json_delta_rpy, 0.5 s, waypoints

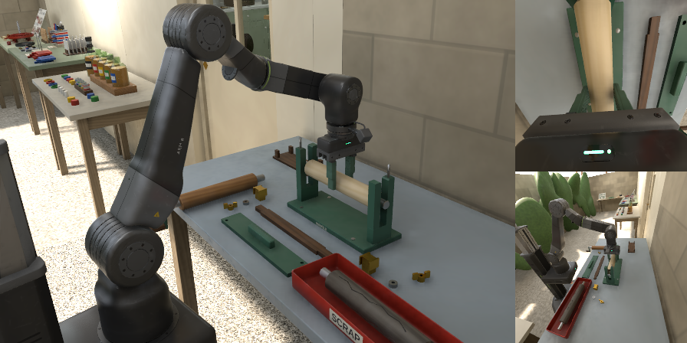R 591 -91 112, 0 0 -100, -99 16 0, 43. Base. Camera -257 -797 619, 59 71 -40, 75 -66 -6

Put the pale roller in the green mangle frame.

{"arm": {"position": {"x": 0.0, "y": 0.0, "z": -46.0}, "rotation": {"roll": 0.0, "pitch": -0.1, "yaw": 0.0}, "grip": 0.30}, "base": {"forward": 0.0, "left": -0.3, "turn_left": 0.0}}
